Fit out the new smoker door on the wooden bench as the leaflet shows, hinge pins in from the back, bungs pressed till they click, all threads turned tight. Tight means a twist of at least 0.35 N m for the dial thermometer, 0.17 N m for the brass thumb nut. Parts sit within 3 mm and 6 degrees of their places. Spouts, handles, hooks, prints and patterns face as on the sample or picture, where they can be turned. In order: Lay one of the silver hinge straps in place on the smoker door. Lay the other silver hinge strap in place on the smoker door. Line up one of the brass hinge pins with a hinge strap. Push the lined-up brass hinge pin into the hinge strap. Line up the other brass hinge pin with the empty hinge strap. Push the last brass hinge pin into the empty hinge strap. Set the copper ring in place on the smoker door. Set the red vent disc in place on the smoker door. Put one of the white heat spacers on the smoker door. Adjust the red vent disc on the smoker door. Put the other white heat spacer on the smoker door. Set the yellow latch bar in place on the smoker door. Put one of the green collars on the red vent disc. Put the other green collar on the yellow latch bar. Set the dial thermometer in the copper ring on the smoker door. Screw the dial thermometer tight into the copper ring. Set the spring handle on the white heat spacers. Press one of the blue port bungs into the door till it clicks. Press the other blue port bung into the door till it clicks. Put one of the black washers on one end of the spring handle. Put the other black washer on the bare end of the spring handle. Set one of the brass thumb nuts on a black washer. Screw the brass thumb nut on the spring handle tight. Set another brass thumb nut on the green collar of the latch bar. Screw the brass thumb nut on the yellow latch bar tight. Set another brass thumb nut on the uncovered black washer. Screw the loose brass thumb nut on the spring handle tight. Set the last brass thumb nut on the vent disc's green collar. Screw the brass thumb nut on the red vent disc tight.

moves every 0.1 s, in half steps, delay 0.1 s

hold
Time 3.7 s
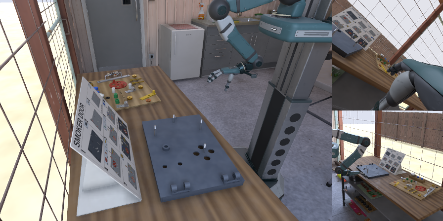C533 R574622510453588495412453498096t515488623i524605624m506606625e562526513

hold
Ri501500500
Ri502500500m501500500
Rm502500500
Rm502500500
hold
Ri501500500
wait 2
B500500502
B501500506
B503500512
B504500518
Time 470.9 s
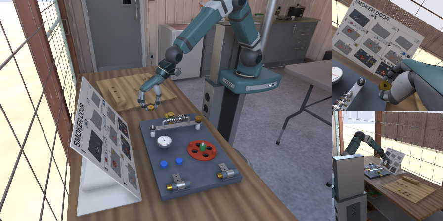C533 R484615430507597477403501476023t515528624i524565625m506566625e570517491

R511518440498492500500
R509512462498494500500
R504506482
hold
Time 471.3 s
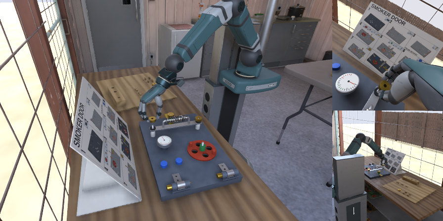C533 R486619419508597477405501470023t515528624i524565625m506566625e568521486

hold
hold
hold
R500508502
R500518504
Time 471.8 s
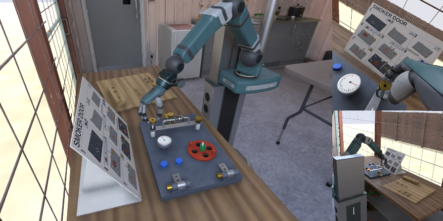C533 R486619418508597477405500470023t515528624i524565625m506566625e568521486

R500520502
R500516500500500500500
R502508500
hold
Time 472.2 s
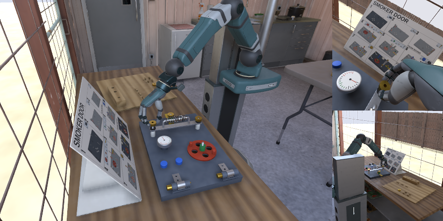C533 R486623419508597477405500470023t515528624i524565625m506566625e567522485

hold
hold
R500506500
R500510498
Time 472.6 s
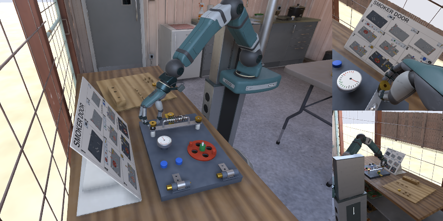C533 R486623419508597477405500470023t515528624i524565625m506566625e567522485

R500508498
hold
hold
hold
hold
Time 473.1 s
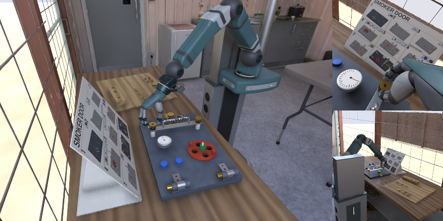C533 R486624418508597477405500470023t514528624i524565625m506566625e566523485

Rt501505499i500497499m500497499
Rt499500500i500499500m500499500
Rt500498500i500502500m500502500
Rt500497500i500504500m500504500
R502498500
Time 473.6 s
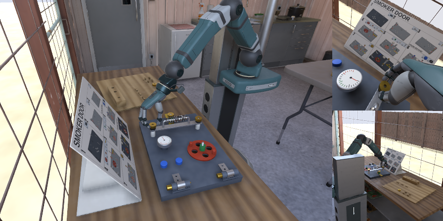C533 R486624418508597477405500470028t514525624i524567626m506568625e566523485

hold
Rt501499500i500502500m500501500
Rm500501500
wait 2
R500500500502498502500
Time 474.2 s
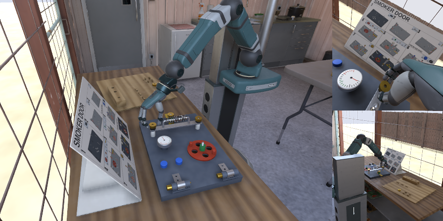C533 R486624418508597477405500470032t515523624i524571625m507570625e567523485

R500498498504494502500
R500494498508488504500
R498492496514480506500
R498490496516476508500
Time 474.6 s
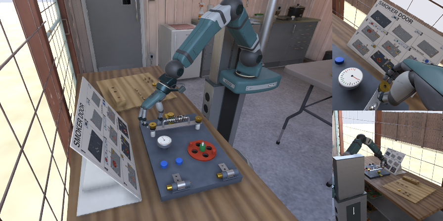C533 R486624418507598482407500463032t515523624i524571625m507571625e567523485

R500492496516474508500
R500492496516476508500
R500492496514478508500
R500494496512482506500
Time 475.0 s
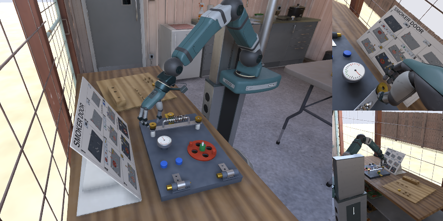C533 R485622418502600495416499446032t515523624i524571625m507571625e567523484

R500496498508490504500
R500498500504494502500
hold
hold
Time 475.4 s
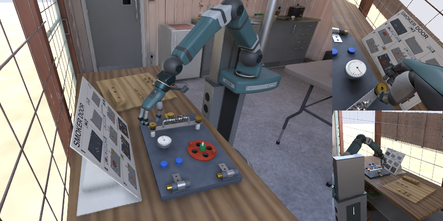C533 R485621418500600500420500440032t515523624i524571625m507571625e567523484

hold
R500512500
R502522498
R502516476500498500500
R499504454500494500500
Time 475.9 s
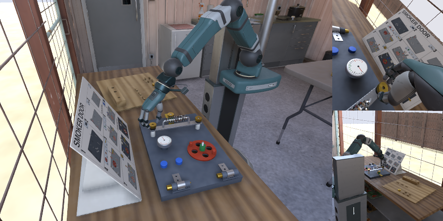C533 R485624418500600500420500440032t515523624i524571625m507571625e566524483

R483500452
R465500465t501503500
R454500491500504500500t500504500
R456500515498506500500
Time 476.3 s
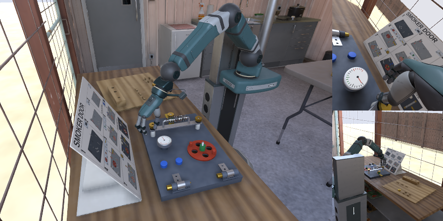C533 R482624409500600501422501438034t516522624i524571625m507571625e563530478

R469500535498508502500t499501500
R489500548500508500500t499499500
R513498546
R533502535
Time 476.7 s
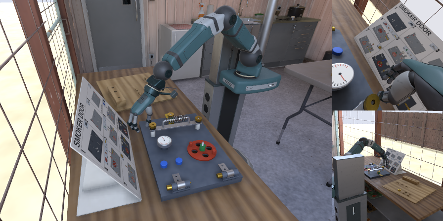C533 R476624417501600500418501443031t515525624i524571625m507571625e561529482

R544500509500496500500t500497500
R546500485500494500500
R533500463500492500500t503497500
R513500450500492500500t505500500
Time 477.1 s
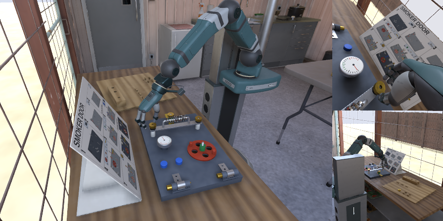C533 R485624417500600500420500440035t512520624i524571625m507571625e565526482

R487500452t505503500
R467500465t503505500
R456500491500504500500t501504500
R456500515500506500500t499503500
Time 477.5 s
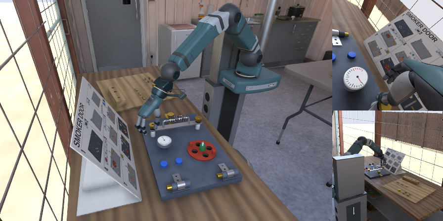C533 R482624409500600500422501438035t517521624i524571625m507571625e563530478

R469500535500508500500t498501500
R487500546500508502500
R513500544t498498500
R535500533
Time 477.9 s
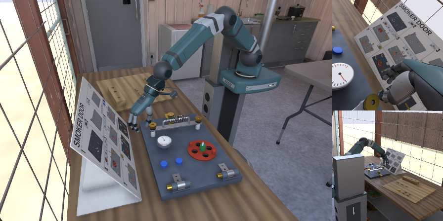C533 R475624415501600500418501442031t516525624i524571625m507571625e560531481

R546500511500498500500t500496501
R546500485500494500500
R533500463500492500500t503497501
R513500450500492500500t504500500
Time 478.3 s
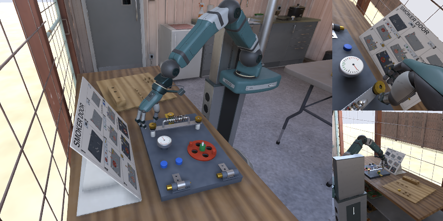C533 R484624417500600500420500440035t512520625i524571625m507571625e565526482

R487500452
R467500463t502504499
R456500489500502500500t501506499
R454500513500506500500
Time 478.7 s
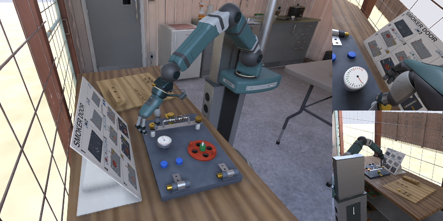C533 R481625409500600500421500438035t517520625i524571625m507571625e562532478

R469500535500508500500t498503500
R489500548500508500500
R513498544t498499500
R533500533t498497500
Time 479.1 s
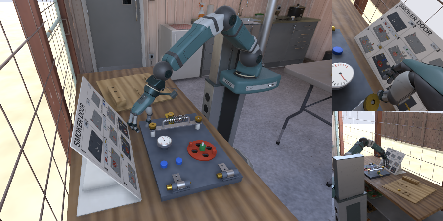C533 R476625417501600500418501443030t516526624i524571625m507571625e561530482

R544500509500496500500t500496500
R548500487500494500500t501495501
R535500463500492500500
R513500448500492500500t504499501
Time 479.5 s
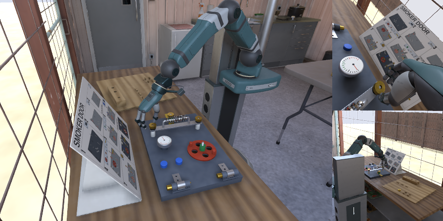C533 R484625418500600500419500441034t512522624i524571625m507571625e565525483

R487502452t504502500
R467500465t503504500
R456500491500502500500t501504499
R454500515500506500500
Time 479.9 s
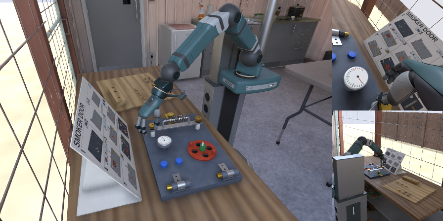C533 R482625409500600500422501438035t517520625i524571625m507571625e563530478

R469500535500508500500t498501500
R487500548498508502500t497500500
R513500546
R535500533t498497500
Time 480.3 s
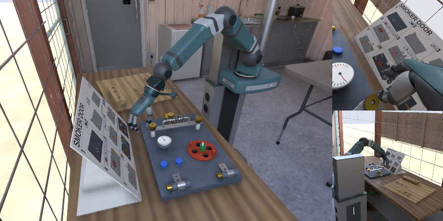C533 R475625417500600500418500443031t516525624i524571625m507571625e561529482

R544498509502496500500
R546500485502494498500
R535500463500492498500t503497501
R515500450500492500500
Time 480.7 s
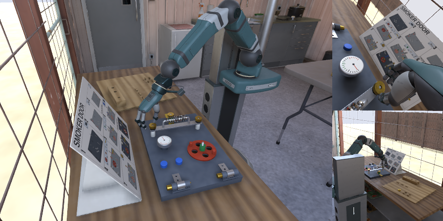C533 R483625418500600500420500441034t512521624i524571625m507571625e565526483

R487500452t504502500
R465500465t503505500
R454500491500504500500t501505500
R454500515500506500500
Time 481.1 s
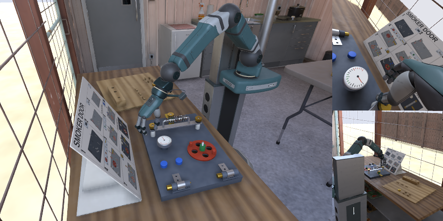C533 R481625409500600500422501438035t517521625i524571625m507571625e562532478

R469500535500508500500t498501499
R489500546498508502500
R513500544t498498500
R533500533
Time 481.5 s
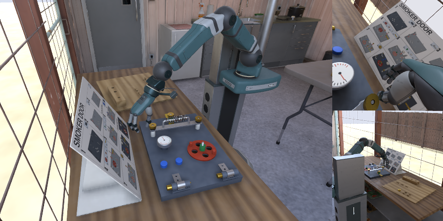C533 R475625417500600500418500443031t516525624i524571625m507571625e561530482

R546500511502496498500
R548500487502494498500t501496501
R533500463500492500500
R513500448500492500500t504500500
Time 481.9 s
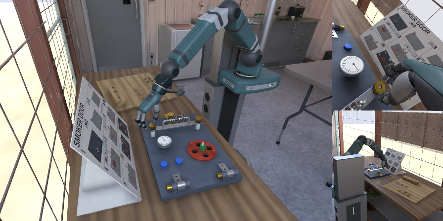C533 R485625417500600500420500440035t512520625i524571625m507571625e565526482

R487500452t504503500
R467500463t503506499
R454500489500504500500t501505499
R454500515500506500500t499503499
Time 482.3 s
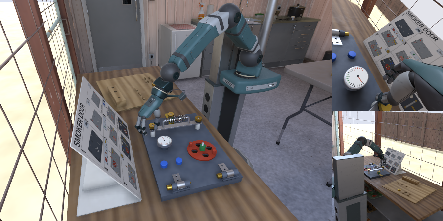C533 R481625409501600500421501438034t517522625i524571625m507571625e561532478

R469500535500508502500t498501500
R485496544498508502500
R491480538t499499500
R494468522500502500500
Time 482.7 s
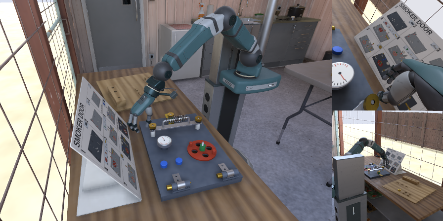C533 R475624416500600500418500443032t516524624i524571625m507571625e560530481

R494476510
hold
R498500502500500500500
hold
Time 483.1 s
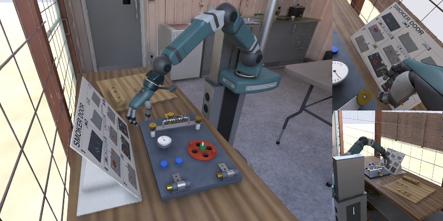C533 R474620418500600500418500443033t516523624i524571625m507571625e561529483

R508500500
R546502497500496500500
R578502497500492500500
R558500499
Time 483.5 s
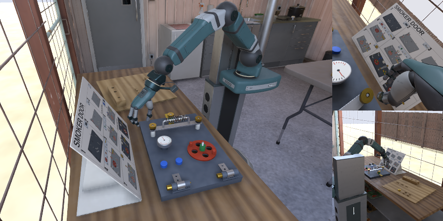C533 R478621418500600500418500442033t515523624i524571625m507571625e563527483

R520500498
hold
hold
R502500500
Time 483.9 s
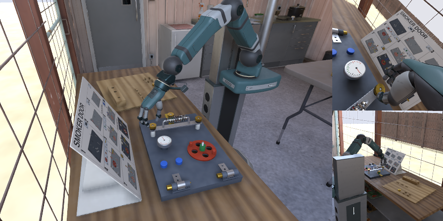C533 R485621418500600500420500440033t515523624i524571625m507571625e567523484

hold
R500510500
R504522500
R504524488500498500500
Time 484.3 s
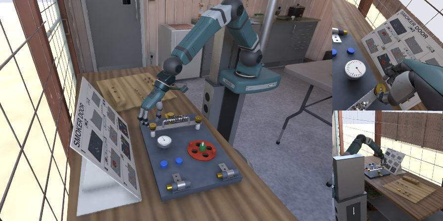C533 R485622418500600500420500440033t515523624i524571625m507571625e567524483

R503512462500494500500
R493502452500494500500
R475500458
R460502479t500502500
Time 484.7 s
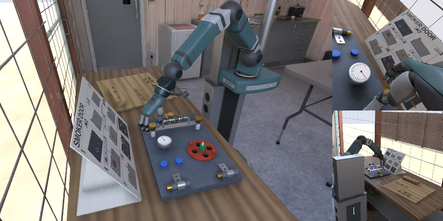C533 R485625411500600500422500438035t515521624i524571625m507571625e565527480

R452500503500504500500t499502500
R460498525500508500500
R477498544498508500500t499500500
R501500548500506502500
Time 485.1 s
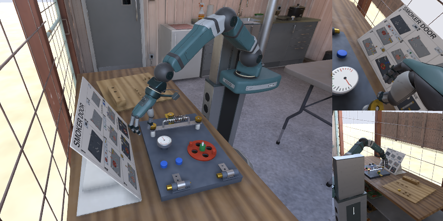C533 R475625412501600500419501441032t515523624i524571625m507571625e560532480

R525500540
R542500523500500500500
R548502499500496500500t501496501
R544502475502492500500t503492502
